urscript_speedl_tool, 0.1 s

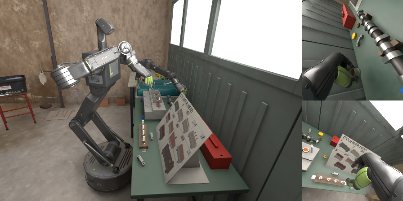R -30 269 778, -1 100 0, 99 1 -17, 25, tips 15 19 124, 16 74 126, 6 43 74, -10 40 66, -22 39 59. L 316 520 1285, 49 86 10, -28 5 96, 15, tips 15 -24 124, 15 -65 125, 6 -43 69, -10 -40 61, -21 -40 55. Base. Camera 1403, 1 40 92, 100 -3 0

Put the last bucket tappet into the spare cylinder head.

speedl(in_tool([0.000, 0.000, 0.000, 0.00, 0.00, 0.00]), a=5) # right
rq_move(189) # right
set_thumb([0.000, 0.000, 0.000]) # right
set_index([0.000, 0.000, 0.000]) # right
set_middle([0.000, 0.000, 0.000]) # right
set_ring([0.000, 0.000, 0.000]) # right
set_little([0.000, 0.000, 0.000]) # right
speedl(in_tool([0.000, 0.037, -0.227, -0.22, -0.02, -0.33]), a=5) # left
rq_move(255) # left
set_thumb([0.000, 0.000, 0.000]) # left
set_index([0.000, 0.000, 0.000]) # left
set_middle([0.000, 0.000, -0.011]) # left
set_ring([0.000, 0.000, -0.009]) # left
set_little([-0.006, 0.003, -0.018]) # left
set_base([0.000, 0.000, 0.00])
